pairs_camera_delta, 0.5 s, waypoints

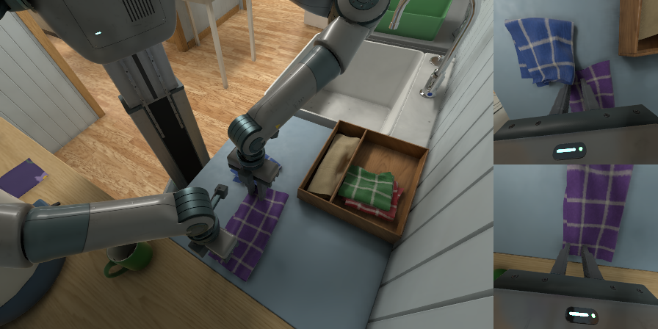R -69 235 652, 11 58 80, 83 39 -40, 29. L 31 87 745, 11 59 80, 83 39 -40, 27. Base. Camera 669, -11 -58 -81

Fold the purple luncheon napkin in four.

R: position x=-3 y=-1 z=+2 rotation rx=+0.3 ry=+0.1 rz=-0.2 grip=+1 | L: position x=-3 y=-1 z=+0 rotation rx=+0.5 ry=+0.1 rz=+0.1 grip=+1 | base forward=+0 left=+0 turn_left=+0.0
